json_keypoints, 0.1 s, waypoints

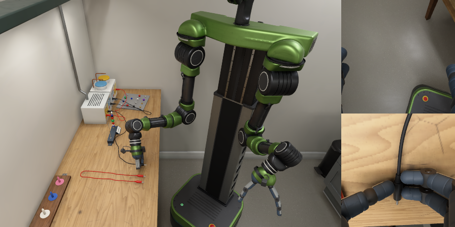R 438 -249 0, -8 9 -99, -74 -67 0, 7, tips 0 -13 129, 12 11 130, -12 10 131. L 361 361 152, 47 25 -85, 22 -96 -16, 126, tips 0 75 145, 12 -74 147, -12 -74 147. Base. Camera 1005 406 961, -64 -51 -58, -64 77 3
{"right": {"points": [447.6, -259.9, 119.5, 448.2, -240.2, 0.3, 428.6, -258.1, 0.3], "thumb": [0.0, -12.7, 128.5], "index": [11.5, 11.4, 130.1], "middle": [-11.5, 10.5, 131.4]}, "left": {"points": [304.9, 331.3, 253.8, 377.3, 291.1, 140.3, 344.9, 431.6, 163.9], "thumb": [0.0, 75.2, 145.4], "index": [11.5, -74.1, 146.5], "middle": [-11.5, -74.1, 146.5]}, "base": [0.0, 0.0, 0.000]}

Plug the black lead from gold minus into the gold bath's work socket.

{"right": {"points": [447.8, -260.5, 116.0, 444.9, -242.9, -3.1, 430.1, -256.3, -3.0], "thumb": [0.0, 0.1, 119.7], "index": [11.5, 1.7, 124.3], "middle": [-11.5, -1.8, 123.5]}, "left": {"points": [305.3, 330.2, 254.1, 377.7, 290.1, 140.5, 345.2, 430.6, 164.2]}, "base": [0.0, 0.0, 0.001]}
